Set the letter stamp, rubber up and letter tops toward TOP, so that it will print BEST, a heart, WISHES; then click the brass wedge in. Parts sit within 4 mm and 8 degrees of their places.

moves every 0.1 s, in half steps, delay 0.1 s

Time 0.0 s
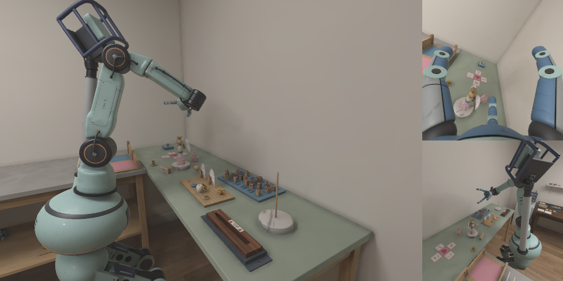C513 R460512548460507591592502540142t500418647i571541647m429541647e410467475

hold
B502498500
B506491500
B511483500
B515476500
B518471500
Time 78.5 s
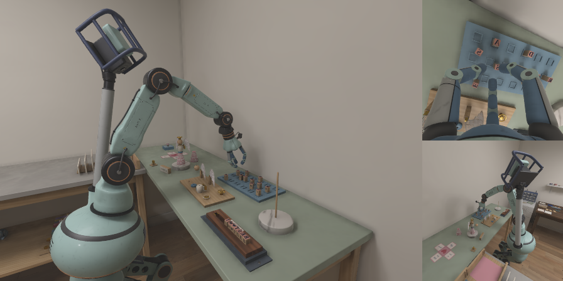C513 R536590520527595513534503406027t500478647i518511647m481511647e448489474

R514516551482502540500
R508516525487500528500
R504510509492500515500
R501504502496500506500
hold
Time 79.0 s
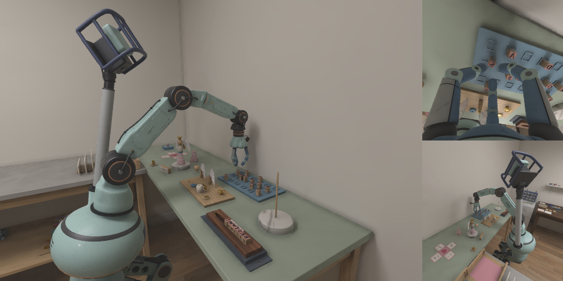C513 R537594529501600500533500405027t500478647i518511647m481511647e466505486

hold
hold
R498512501500498500500t500501500m501499500
R496526502500496500500
R496532502
R498530501500498500500
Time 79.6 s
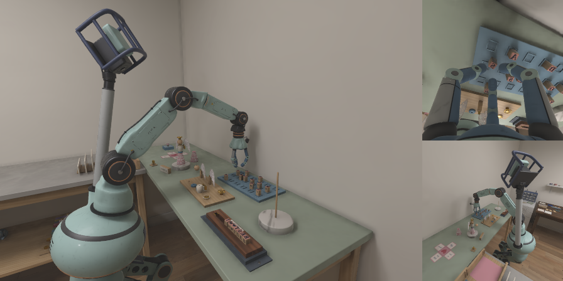C513 R537596529500600500534500406027t500479647i518511647m481511647e466506487

R500528500
R500526500
R500522500
R500516500
hold
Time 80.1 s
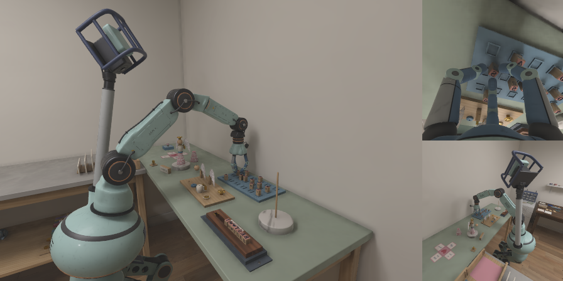C513 R537604529500600500535500406026t500479647i518511647m482510647e468508488

R500502500
Rt500505500i495497500m504498500
hold
Rt500505500m504498500
Rt500504500i496497500m505497500
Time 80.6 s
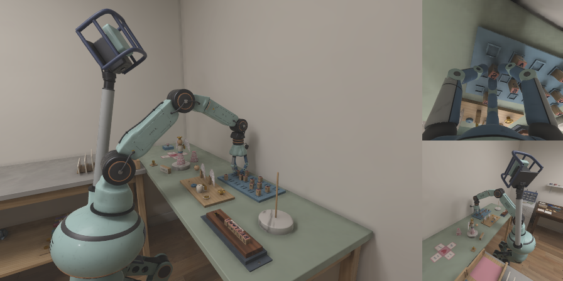C513 R537605530500600500535500406020t500483647i516509647m484509647e468509488

Rt500503499i496497498m504498498
Rt500503498i494497497m505497497
hold
hold
Rm505499498
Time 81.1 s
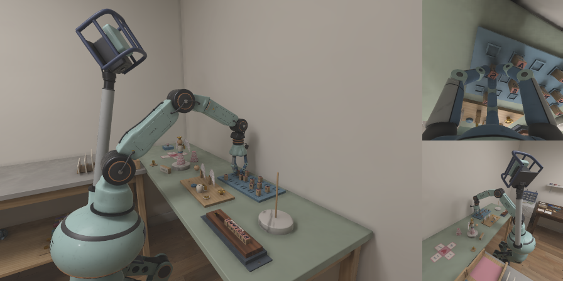C513 R537605530500600500535500406014t500486646i514507647m485507646e468509488

hold
hold
R500490500
R500474500
R498454496503500492500
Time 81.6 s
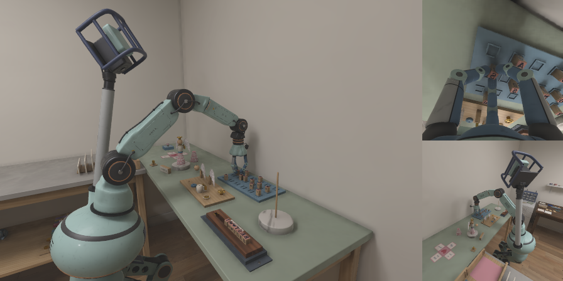C513 R537605530500600500535500406014t500486646i514507647m486507646e468508488

R496440487509500482500
R485444452516498470500
R475460412521498461500
R466478390518498455500
R465492383512498456500
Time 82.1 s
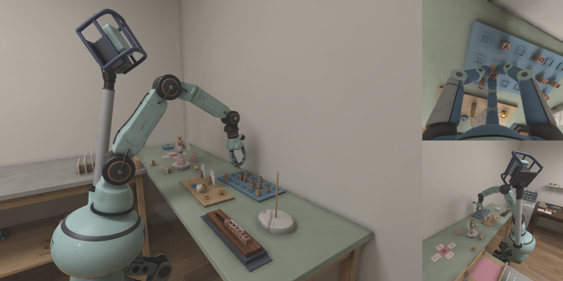C513 R535592520521597511536503407014t500486646i514507647m486507646e453492476

R465500383505496464500
R468502384498498477500i495499497
R471502385489498487500
R471502385485498496500
R472502384485500501500
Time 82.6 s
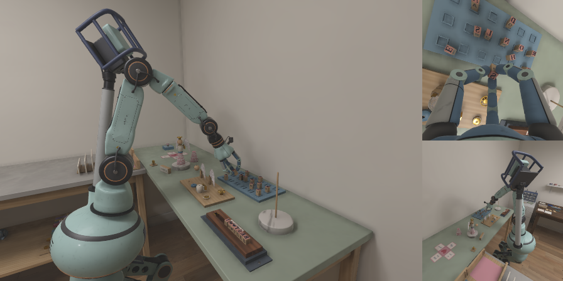C513 R527590488547587515538495408014t500486646i514507646m486507646e432481463

R473502386483500502500i495499498
R472502384483498502500
R472502383483498502500
R472502384481500503500
R472502384482500504500
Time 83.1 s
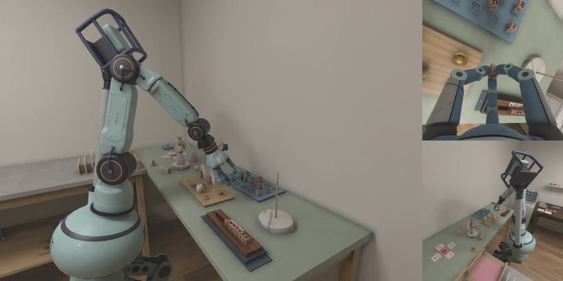C513 R519590457548588503539482410014t500486646i514507646m486508646e423479461

R474502383486498507500
R474504383489498510500
R475510390497496512500
R478516400504494513500
R486526420512494512500
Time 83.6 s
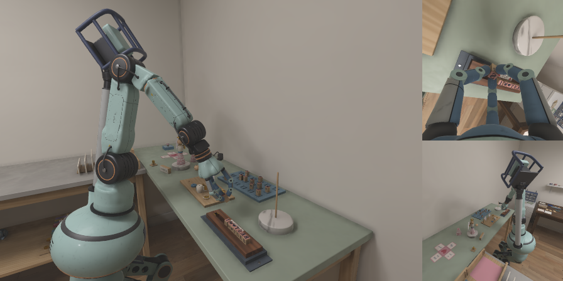C513 R511591426542590495543475413014t500486646i514507646m486507646e426479461

R491534444516494510500
R495532471512494507500
R498520492509496505500
R500510500
R500504500
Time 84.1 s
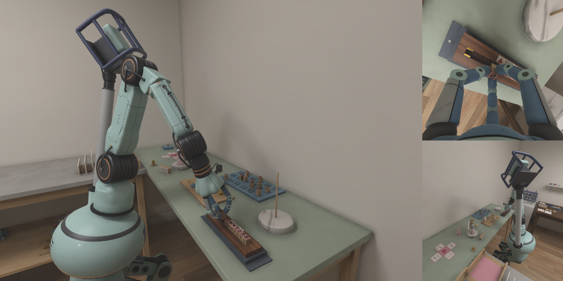C513 R509598413535593506549487414014t500486645i514507646m486508646e438482452

hold
hold
R506506504498506505500
R510512506496512511500
R507512505
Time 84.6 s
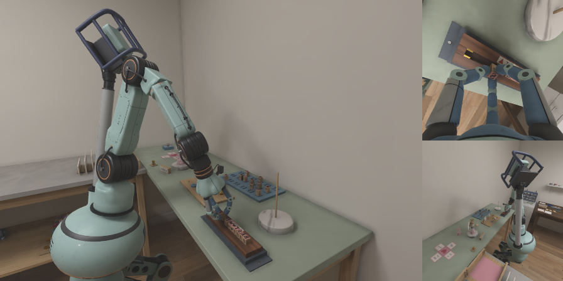C513 R509599413534594507548489413014t500486645i514507646m486508646e439482451

R500510500497502504500
R495506498496500506500
R497504499495500512500
R504504503490500520500
R509504505487500528500t500500499i497500499m504499498
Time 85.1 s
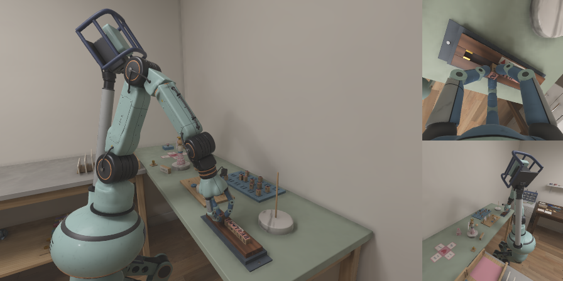C513 R509601414526596502545489412014t500487645i514507646m486508646e441483451

R511506504486500527500
R510508502486500522500
R508510503490500516500i496499499m503499499
R505508502495500512500t500501501
hold
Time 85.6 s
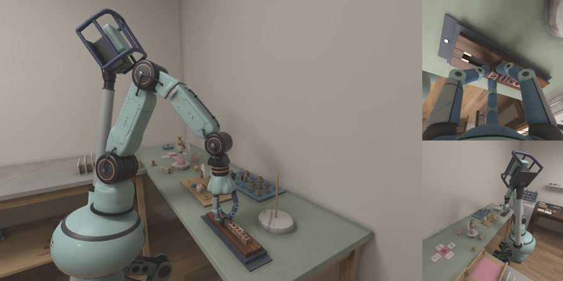C513 R511604414504599491548490413015t500486645i515507646m486508646e448486451

R500502500
hold
Rt500501499
Ri497499499m503499499
Rt500500499i499500500m501500500
